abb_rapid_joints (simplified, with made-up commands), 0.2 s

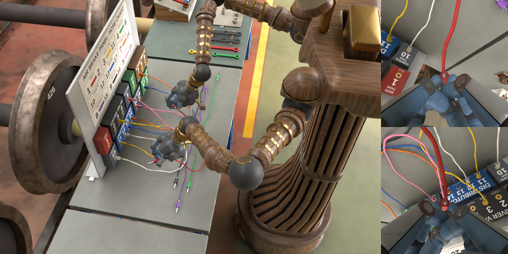R joints 17 103 -108 117 62 -74 93, 648 64 261, 50 2 -86, 83 26 49, 0, tips 0 28 135, -29 2 100, 4 16 173, -15 -5 174. L joints 74 105 -108 131 57 -56 61, 635 383 259, 50 6 -87, -86 18 -48, 0, tips 0 -28 134, -29 -2 101, 4 -15 174, -15 5 174. Torso joints 439. Base. Camera 221 1337 1705, 17 -62 -77, -98 -22 -4
T_ROB_R: MoveAbsJ [17.1,102.9,-107.6,117.5,62.1,-74.3,92.8], v10, fine, tool0;
T_ROB_R: g_MoveTo 0.0;
T_ROB_R: Set_thumb [0.0,28.2,134.9];
T_ROB_R: Set_index [-29.4,1.9,100.2];
T_ROB_R: Set_middle [3.5,15.9,173.5];
T_ROB_R: Set_ring [-15.3,-4.6,173.7];
T_ROB_L: MoveAbsJ [74.1,105.0,-108.1,131.3,57.2,-56.1,61.3], v10, fine, tool0;
T_ROB_L: g_MoveTo 0.0;
T_ROB_L: Set_thumb [0.0,-28.1,133.7];
T_ROB_L: Set_index [-29.4,-2.0,100.9];
T_ROB_L: Set_middle [3.7,-15.3,173.8];
T_ROB_L: Set_ring [-14.8,5.0,173.6];
Set_torso [439.4];
Set_base [0.0,0.0,0.0];

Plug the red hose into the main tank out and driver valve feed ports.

T_ROB_R: MoveAbsJ [16.7,101.2,-106.9,114.6,60.0,-69.0,86.9], v200, fine, tool0;
T_ROB_R: Set_thumb [0.0,34.6,121.8];
T_ROB_R: Set_index [-25.4,0.0,113.9];
T_ROB_R: Set_middle [-5.7,4.9,166.6];
T_ROB_R: Set_ring [-4.4,3.7,167.0];
T_ROB_L: MoveAbsJ [74.1,104.0,-107.9,128.0,61.3,-47.6,50.7], v200, fine, tool0;
T_ROB_L: Set_thumb [0.0,-34.0,121.4];
T_ROB_L: Set_index [-25.5,0.0,113.0];
T_ROB_L: Set_middle [-3.4,-3.9,166.5];
T_ROB_L: Set_ring [-3.5,-3.1,166.5];
Set_base [0.1,0.1,0.0];
